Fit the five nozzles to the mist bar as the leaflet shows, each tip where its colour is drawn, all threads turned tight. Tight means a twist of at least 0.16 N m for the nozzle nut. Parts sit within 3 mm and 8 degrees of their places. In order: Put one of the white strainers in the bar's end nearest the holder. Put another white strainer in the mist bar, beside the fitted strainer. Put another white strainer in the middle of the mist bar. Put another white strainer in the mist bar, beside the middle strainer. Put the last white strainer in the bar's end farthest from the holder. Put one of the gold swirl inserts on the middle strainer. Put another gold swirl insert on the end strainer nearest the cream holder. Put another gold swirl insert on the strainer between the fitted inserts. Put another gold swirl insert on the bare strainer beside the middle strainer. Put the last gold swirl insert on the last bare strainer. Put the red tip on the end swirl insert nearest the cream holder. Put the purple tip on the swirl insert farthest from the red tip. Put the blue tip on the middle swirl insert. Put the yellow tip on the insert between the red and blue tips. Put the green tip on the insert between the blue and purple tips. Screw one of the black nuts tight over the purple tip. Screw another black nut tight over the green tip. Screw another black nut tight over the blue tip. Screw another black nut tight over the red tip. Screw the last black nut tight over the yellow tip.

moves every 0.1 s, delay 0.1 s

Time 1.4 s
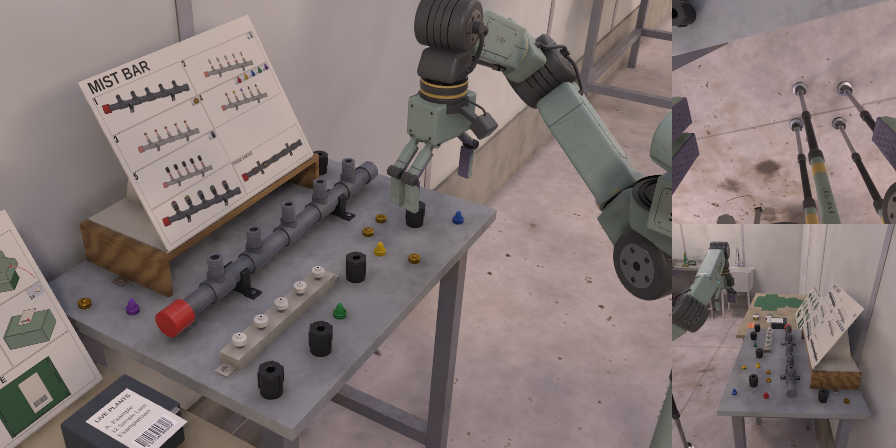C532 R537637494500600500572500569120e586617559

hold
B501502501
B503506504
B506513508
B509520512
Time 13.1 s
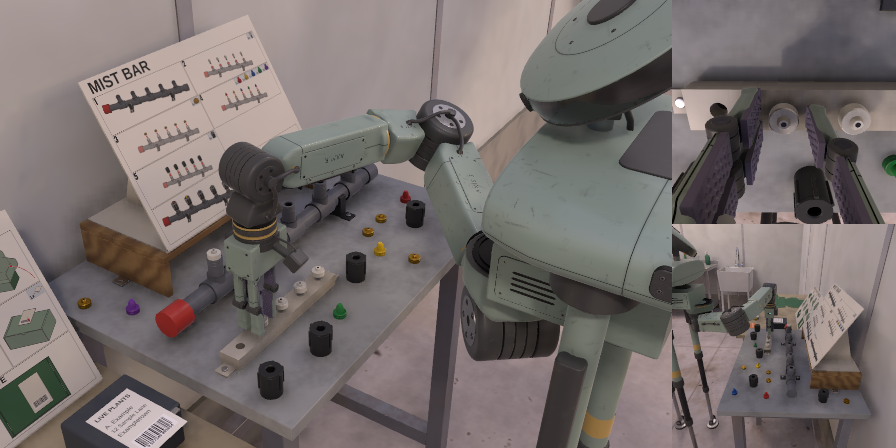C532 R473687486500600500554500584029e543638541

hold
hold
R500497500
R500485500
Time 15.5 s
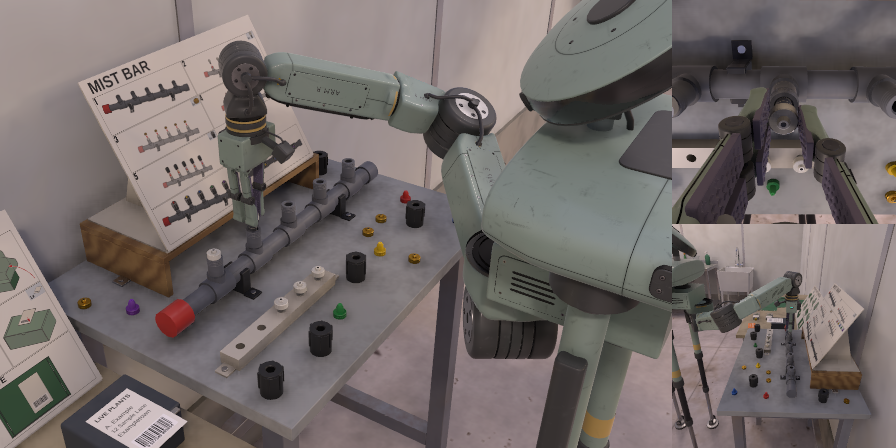C532 R466667529500600500554500584020e552633541

R501512500
R500506500
hold
hold
R500501499500500500518
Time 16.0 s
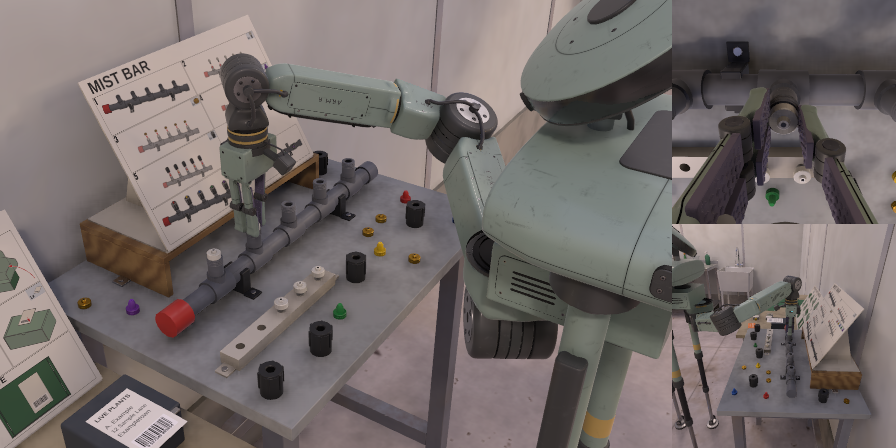C532 R467671529500600500554500584020e552635542

hold
hold
hold
hold
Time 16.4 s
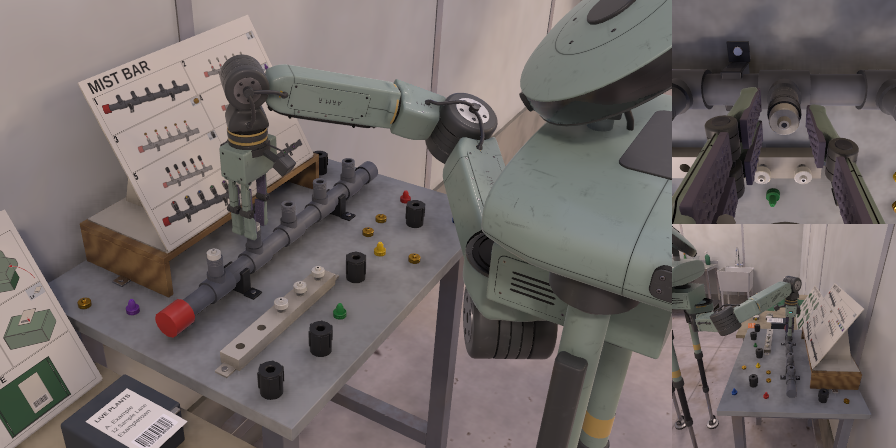C532 R467671529500600500554500584037e553636542

hold
R500492499
R500479498
R504475488
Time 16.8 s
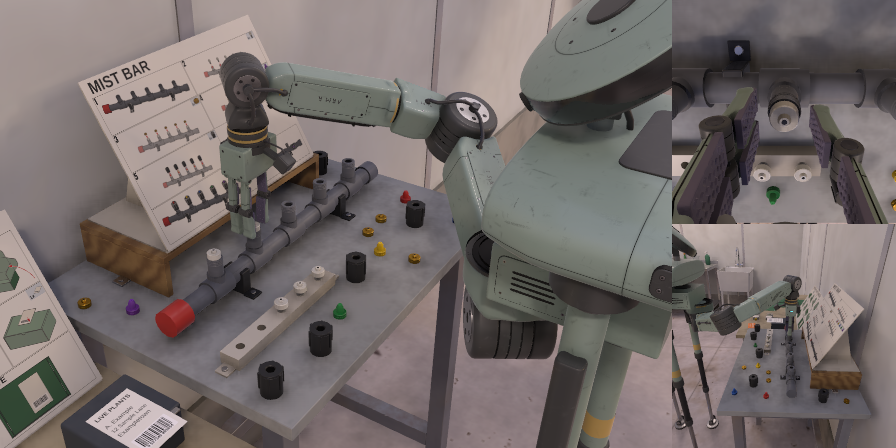C532 R467669528500600500554500584038e552635542

R511485472
R517501460
R518515456
R518524455
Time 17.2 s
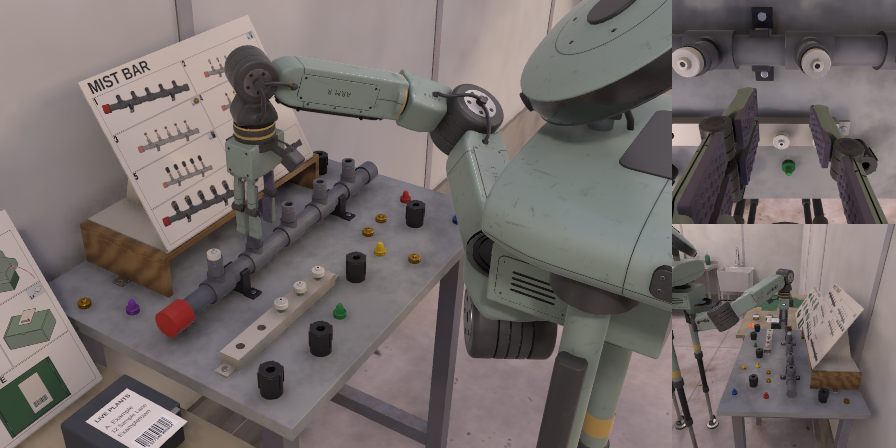C532 R472665516499600501554500584038e554631540

R517527457e506504502
R515527462e504503501
R512525470
R508519482
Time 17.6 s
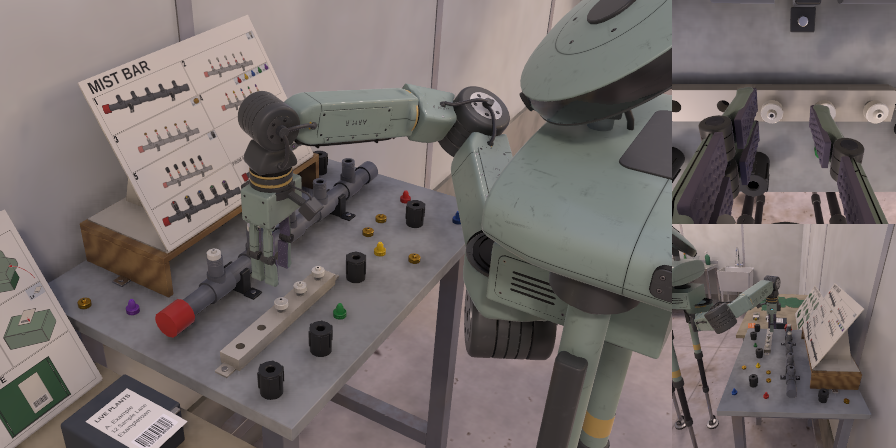C532 R479676500500600501554499584038e557632541

hold
hold
R500500500
hold
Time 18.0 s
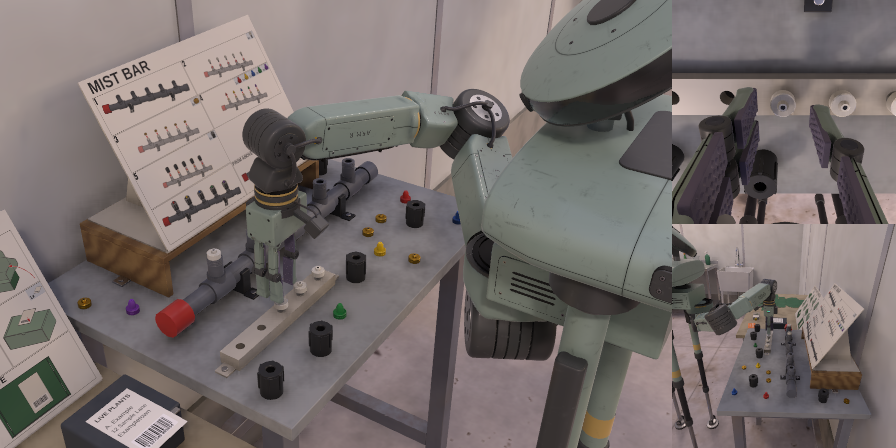C532 R480679497500600501554500584038e557634541

R500505499
R500513499
R500517499499500499500
R500517500
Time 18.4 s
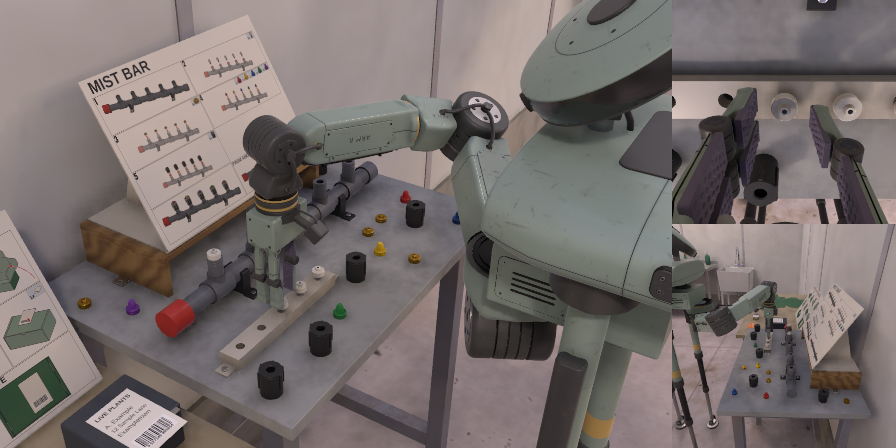C532 R480683496500600500554500584038e557635542

R500511500500500500500
R500505499
R500501500
hold
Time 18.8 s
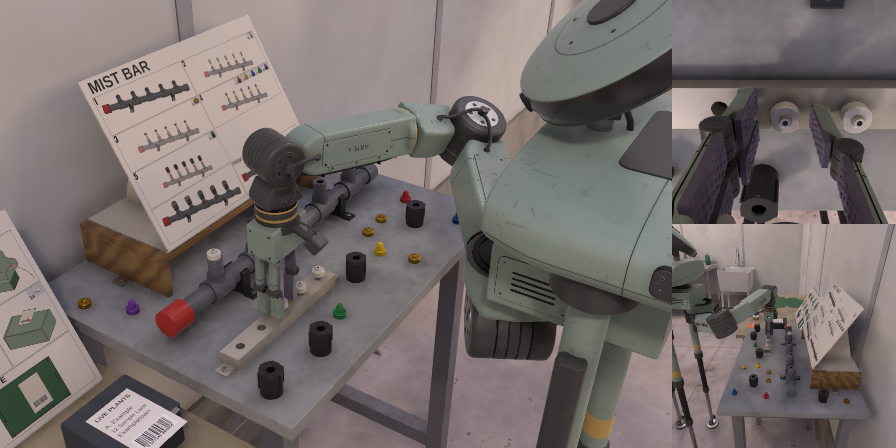C532 R480686496500600500554500584038e556637542

hold
R500500500
R500500500500500500475
hold
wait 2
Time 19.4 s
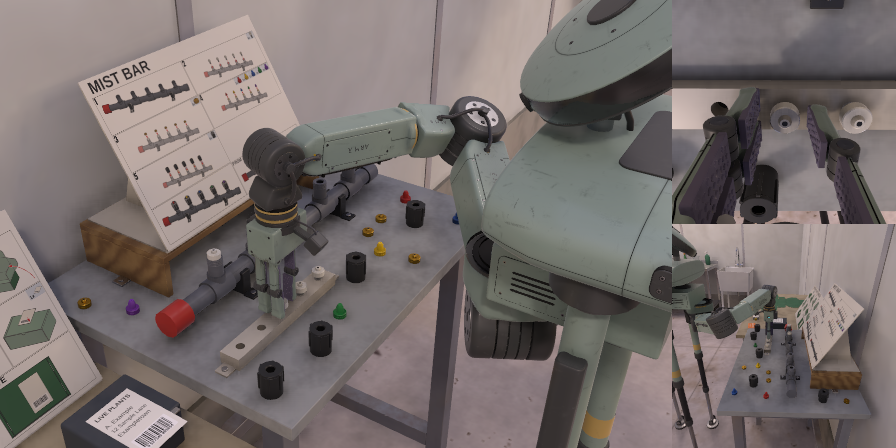C532 R480687496500600500554500584031e557637542

hold
hold
hold
hold
R500498500500500500490
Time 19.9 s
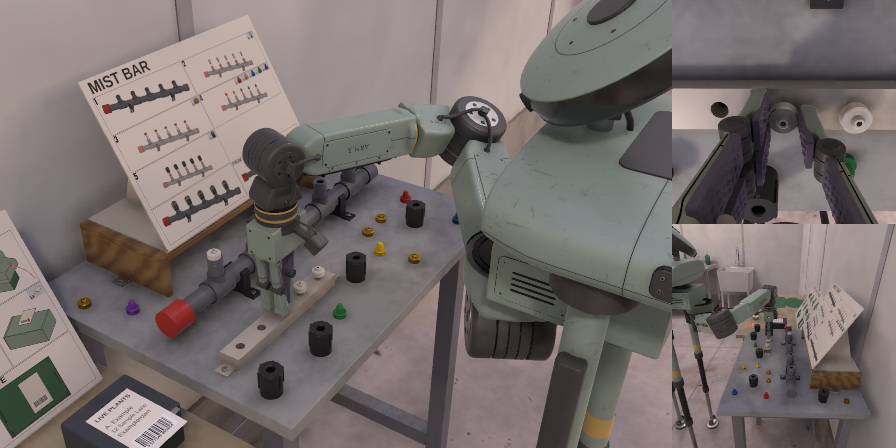C532 R480687496500600500554500584020e557637542

R500485500
R500471503
R500460511
R500458522
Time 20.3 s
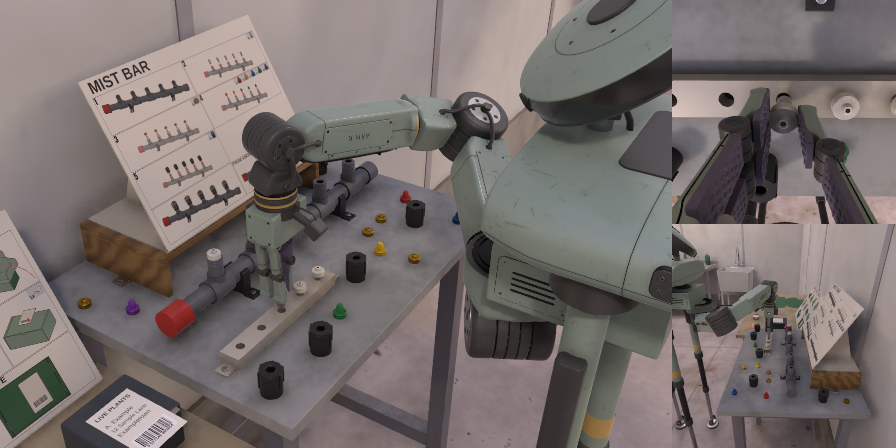C532 R480678497500600500554500584020e557635542

R500465535
R500473545e512496499
R501481551e512499500
R501485553e509501500
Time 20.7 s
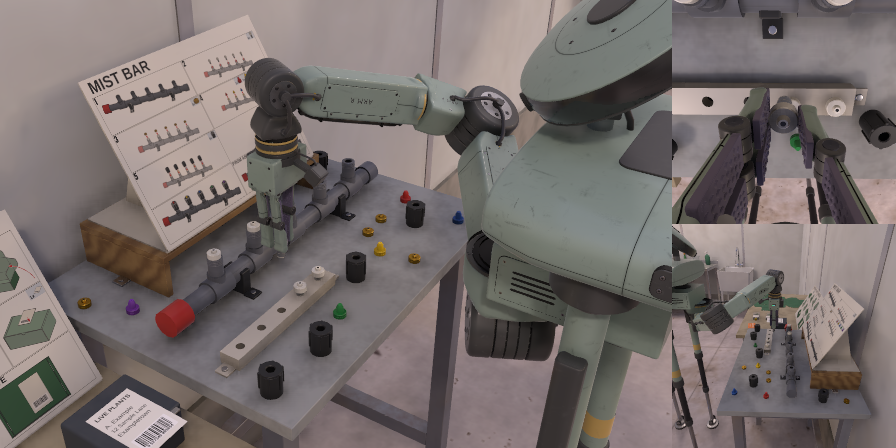C532 R480665512500600499554501584020e560632541

R501487553e507499499
R500487554e508489495
R500488552e505486494
R501492552e501493497
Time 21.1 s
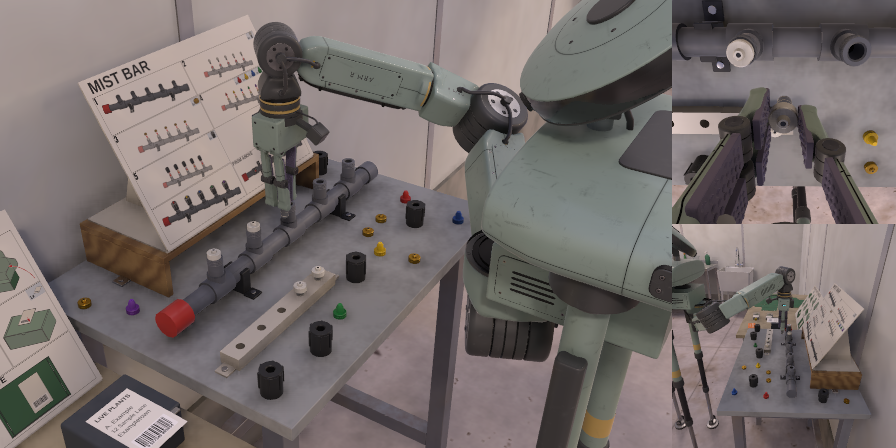C532 R480659534501600499554501584020e564631540

R501502543
R500511530
R500510515
hold
